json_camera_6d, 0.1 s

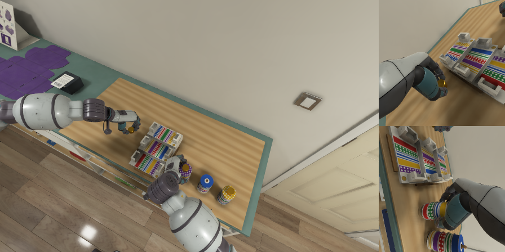R -29 224 869, 45 43 78, -16 -82 55, 51, tips 22 21 153, 30 93 154, 5 93 154. L -312 19 968, -10 56 82, -77 48 -42, 24, tips 21 -36 153, 30 -79 154, 6 -80 155. Base. Camera 944, 10 -56 -82
{"right": {"position": [-0.029, 0.224, 0.869], "rotation": [-0.880, 0.370, 0.299, -0.160, -0.823, 0.545], "gripper": 0.051, "thumb": [0.022, 0.021, 0.153], "index": [0.030, 0.093, 0.154], "middle": [0.005, 0.093, 0.154]}, "left": {"position": [-0.312, 0.019, 0.968], "rotation": [0.633, 0.676, -0.377, -0.767, 0.482, -0.423], "gripper": 0.024, "thumb": [0.021, -0.036, 0.153], "index": [0.030, -0.079, 0.154], "middle": [0.006, -0.080, 0.155]}, "base": [0.000, 0.000, 0.000]}

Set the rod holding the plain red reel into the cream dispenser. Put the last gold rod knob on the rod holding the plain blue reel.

{"right": {"position": [-0.029, 0.209, 0.850], "rotation": [-0.889, 0.353, 0.291, -0.155, -0.830, 0.536], "gripper": 0.037, "thumb": [0.022, 0.037, 0.151], "index": [0.030, 0.082, 0.153], "middle": [0.006, 0.087, 0.153]}, "left": {"position": [-0.312, 0.019, 0.968], "rotation": [0.632, 0.676, -0.377, -0.768, 0.482, -0.423], "gripper": 0.009, "thumb": [0.022, -0.046, 0.150], "index": [0.030, -0.072, 0.153], "middle": [0.006, -0.076, 0.153]}, "base": [0.000, 0.000, 0.000]}
